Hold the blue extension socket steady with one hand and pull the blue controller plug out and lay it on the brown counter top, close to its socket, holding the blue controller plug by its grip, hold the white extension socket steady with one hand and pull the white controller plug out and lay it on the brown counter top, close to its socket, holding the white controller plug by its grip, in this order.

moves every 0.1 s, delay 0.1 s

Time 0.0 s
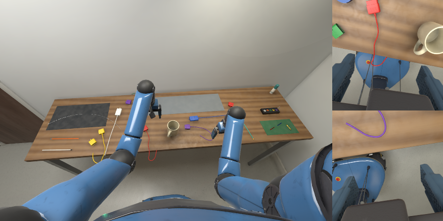C554 R583696347500600500599500511094e559651272 L478671364500600500599500511094e458637291

hold
B502499499
B506498497
B511496493
B516494490
B521492487
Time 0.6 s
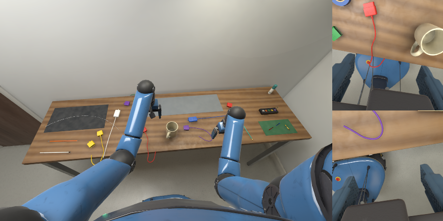C553 R583696348500600500599500511094e559651273 L478671365500600500599500511094e458637291

B526490485
B529489483
B531488482
R500500500 B532488481
B532488480
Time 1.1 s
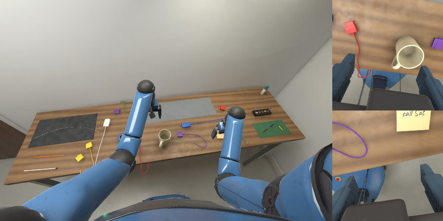C554 R583696347500600500599500511094e558651270 L478671364500600500599500511094e458637288

B532488480
L500499499 B530488482
B528489483
B524491485
B520492488
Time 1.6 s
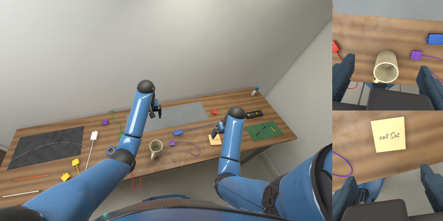C554 R582696347500600500599500511094e558651270 L478671364500600500599500511094e458637288

B515494491
B511496494
hold
hold
hold
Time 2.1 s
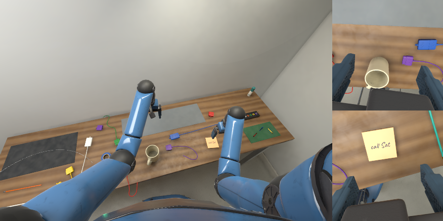C554 R582697347500600500599500511094e559651271 L478671364500600500599500511094e458637290

hold
hold
hold
hold
R500504500e500504500 L500504500e500504500
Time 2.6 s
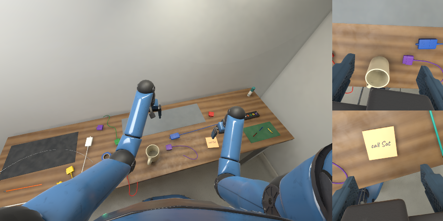C554 R582696347500600500599500511094e559651272 L478671364500600500599500511094e458637291

R500511499e500511500 L500511499e500511500
R500518499e500518500 L500518499e500518500
R500523500e500521500 L500523500e500521499
R500524500e500521499 L500525500e500522499
R500522500e500520500 L500522500e500521499
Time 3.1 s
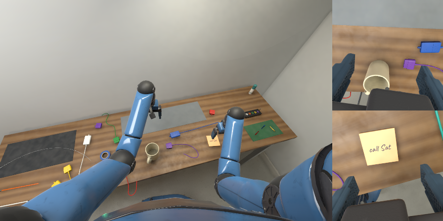C554 R583698347500600500599500511094e559650272 L478672365500600500599500511094e459636291

R500516500e500520501 L500516500e500519501
R500507500e500514501 L500507500e500513502
hold
hold
hold
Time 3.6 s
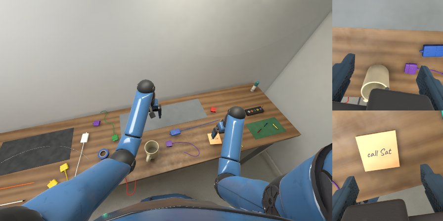C554 R583696347500600500599500511094e559651272 L478671364500600500599500511094e459637291

hold
R496501501500497500500 L501502499501503499500
R491501503501492501500 L503505499502507499500
R486500505501488502500 L505507499503511498500
R483500506501485502500 L506509498503514497500
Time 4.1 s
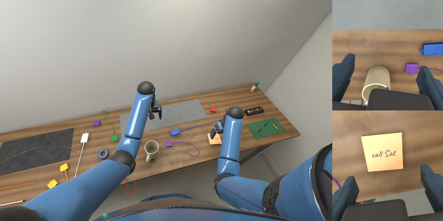C554 R580696348499600501598501519094e558651272 L479672364501600502600498503094e458638290

R481500507502482502500 L507509498504516497500
R481500507502482502500 L507509499505516497500
R481500507501482502500 L507510498504516497500
R481501507501482502500 L507510498504516497500
R480501507502482502500 L507510498504516497500
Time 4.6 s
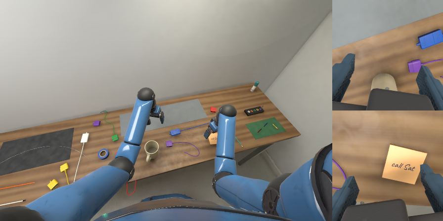C554 R569697352495600502586503551094e557651273 L483678363509599508596494473094e457641285

R480500507502483503500 L508510498504516496500
R480500507502483503500 L507510498504516496500
R481500507502482502500 L507510498504516497500
R481500507502482502500 L507509499505516497500
R481500508501482502500 L507510498505516497500
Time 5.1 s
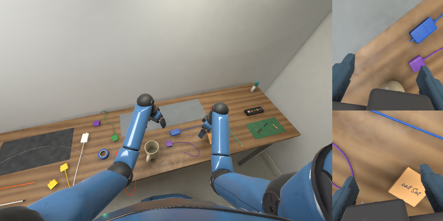C554 R558697356490599503564504577094e555650276 L487683363518598512582491444094e456643281

R480501507501482502500 L507510498504516497500
R480501507502482502500 L507509498504516496500
R481500507502483503500 L507509498504516496500
R481499507502483503500 L507510498504516497500
R480500507501482502500 L507510498504516497500
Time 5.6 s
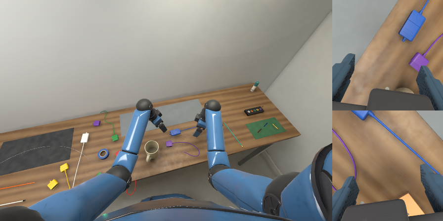C554 R548697360485599501534504594094e554649280 L491689362528595512560492421094e455645278

R481501508501482502500 L507509498505516497500
R481500508502482502500 L507510499504516497500
R481500507502483502500 L507510499504516496500
R481500507502483502500 L507508499504515496500
R482500506501484502500 L507508498504514497500
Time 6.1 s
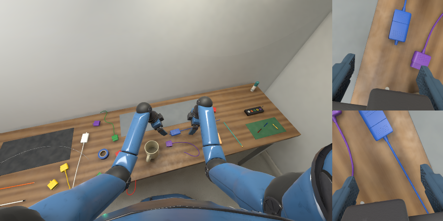C554 R537698365481598498499502600094e551647285 L495695361538592510532497405094e454645277

R486500505501488502500 L505506498503511498500
R492500503501492501500 L503504499502507499500
R496500501 L502502499501504499500
hold
hold
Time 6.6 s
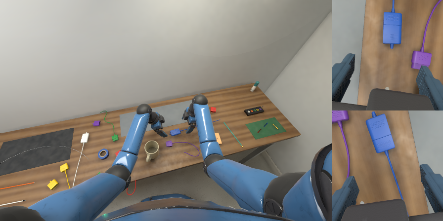C554 R531698366480598496483500598094e549645289 L497697360542590507517500402094e454645278

hold
hold
R496504499500498501464 L507504500500498501464
R492509499500496501500 L515510501500496501500
R488517498500493501500 L523518502500493501500
R485523497500491501500 L529523503500491501500
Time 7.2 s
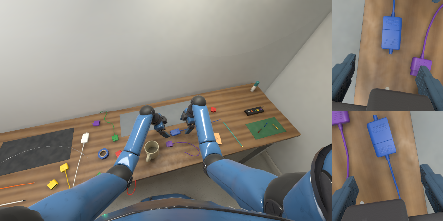C554 R529701366479598495478500598092e549645289 L501700361541591509522500402084e456644278

R487524497500492501500 L526524503500492501500
R491521498500495501500 L518521503500495501500
R494516499 L510516502
R496512499 L506511501501499500500
R497509499 L504509501
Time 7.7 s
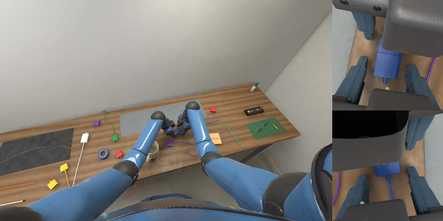C554 R523712365478597493469500595058e547645291 L512712362538592512531500405058e461642281

R498507499 L503507501
L502503500
hold
L500500500
hold
R500500499500500500460 L500499500500500500460
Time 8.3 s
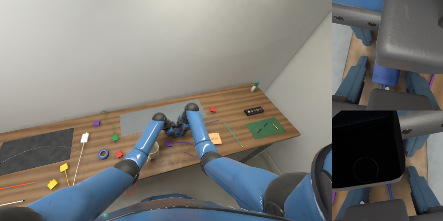C554 R523715365478597493469500595058e547644291 L513715362538592513532500405058e462641282

R500500499500500500460 L500499500500500500460
R500500500500500500460 L500500500500500500460
hold
R500499500500500500460 L500500500500500500460
R500499499500500500490 L500499500500500500461
R500499499500500500490
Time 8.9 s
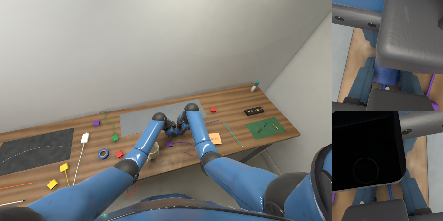C554 R523715365478597493469500595038e547644291 L513715362538592513532500405038e462641283

R502500500500500500490
R504500501
R507500502
R510500503
R513500504
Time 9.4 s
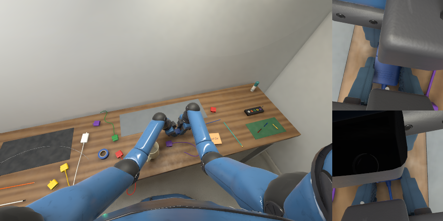C554 R524715365477597493469500595038e547644291 L514714363539591513531500405038e462641283

R514500504
R515498504 L494501498
R511496503
R507497502
R506499502
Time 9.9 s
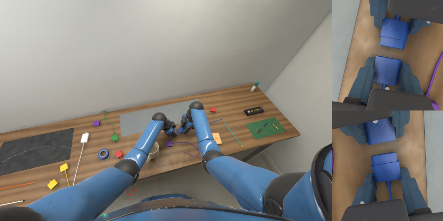C554 R530714367478597493469500595038e549644292 L513715362538592513532500405038e462641283

R504501502
R502502501
R501502500
R501502500
hold
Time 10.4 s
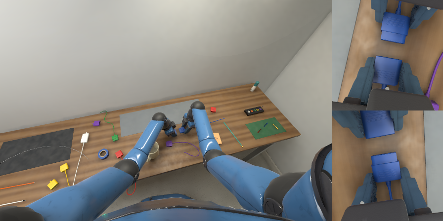C554 R531715368478597493469500595038e549643293 L513715362538592513532500405038e462641283

hold
R500500499500500500524 L500500500500500500524
hold
hold
hold
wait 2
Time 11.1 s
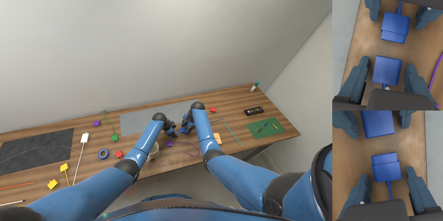C554 R531715368478597493469500595060e549643293 L513715362538592513532500405060e462641283

R500498500 L499498499
R501492501 L497492498
R503485501 L494485498
R506473501 L490474495
R508464500500498500500 L487464491500499500500
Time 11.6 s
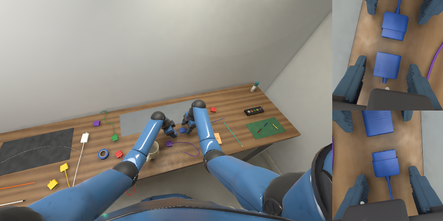C554 R532710368478597493469500595062e550644293 L511710361538592513532500405062e461642281

R508460498503493500500 L490460488499494501500
R508461496506488500500 L494462484498488502500
R507465493507486501500 L500466479497486503500
R506470490507485501500 L506471476497486504500
R505477488508485500500 L511478475498487503500
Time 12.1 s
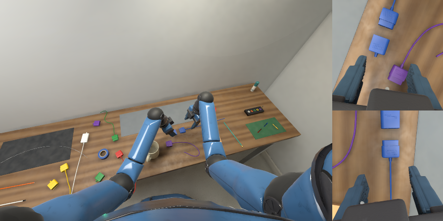C554 R537690366478598498452491587062e551646289 L508689353532593517548499412062e458647271

R503484486509486500500 L515484474498487503500
R501490485508487500500 L518491473497487503500
R500494485507486500500 L520495473497487503500
R500499487505486500500 L519500476498487503500
R500503490503487500500 L515503482498487503500
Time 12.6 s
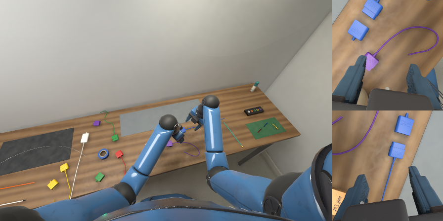C554 R538683358478597507431479569062e552650279 L517683339522596520569499427062e461649264

R500504494503490500500 L509505490498491502500
R500504498502494500500 L504504497499495501500
R499502500501497500500 L501502500499497500500
hold
hold
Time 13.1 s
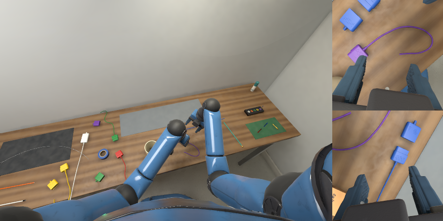C554 R538685356477597508422477558062e552651275 L520685335517597520578500437062e463649262

R500500499
hold
hold
B501501503
B503505510
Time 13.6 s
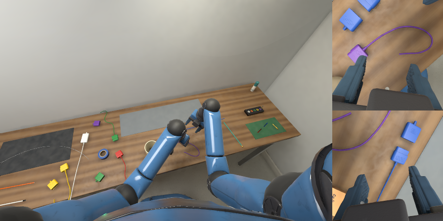C554 R538685356477597508422476558062e552651275 L520685335517597520578500437062e463649262

B506510521
B509515532
B511520543
B514525552
R498499500500500500500 B516528559
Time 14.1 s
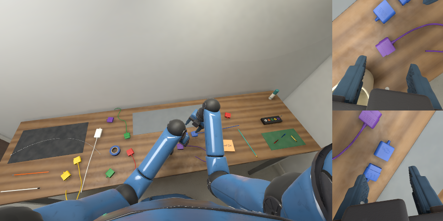C554 R537685356476597508422476558062e554651273 L520685335516597520577500437062e464649262

R499499500 B517531565
B518533571
B519535575
B519536577
B519536576
